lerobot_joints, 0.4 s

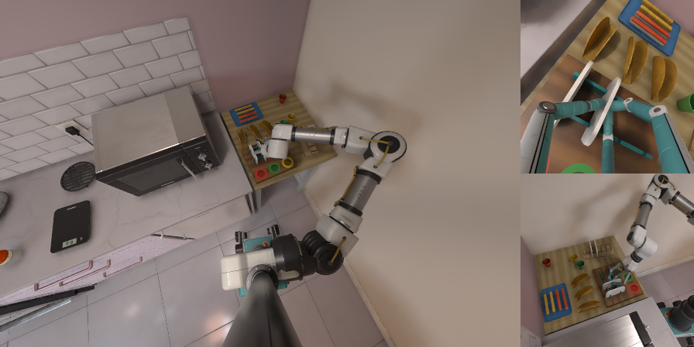R joints 121 45 -118 116 -108 56 -29, 592 -106 962, 55 13 -82, 28 -96 3, 0, tips 0 -9 198, 3 4 199, -4 4 198. Torso joints 314. Base. Camera 88 -17 1814, 38 -6 -92, -16 -99 0
{"j1.pos": 120.8, "j2.pos": 44.9, "j3.pos": -117.9, "j4.pos": 115.7, "j5.pos": -108.3, "j6.pos": 56.2, "j7.pos": -28.6, "grip.pos": 0, "thumb_x.pos": 0.0, "thumb_y.pos": -9.1, "thumb_z.pos": 198.1, "index_x.pos": 2.5, "index_y.pos": 3.8, "index_z.pos": 198.8, "middle_x.pos": -4.3, "middle_y.pos": 4.0, "middle_z.pos": 197.7, "t1.pos": 313.6, "forward.pos": 0.0, "left.pos": 0.0, "turn_left.pos": 0.0}

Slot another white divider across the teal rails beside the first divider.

{"j1.pos": 121.0, "j2.pos": 44.9, "j3.pos": -117.7, "j4.pos": 115.6, "j5.pos": -107.6, "j6.pos": 56.5, "j7.pos": -29.0, "grip.pos": 1, "thumb_x.pos": 0.0, "thumb_y.pos": -10.1, "thumb_z.pos": 198.1, "index_x.pos": 4.1, "index_y.pos": 4.3, "index_z.pos": 199.1, "middle_x.pos": -5.7, "middle_y.pos": 4.5, "middle_z.pos": 198.2, "t1.pos": 313.4, "forward.pos": 0.0, "left.pos": 0.0, "turn_left.pos": 0.0}
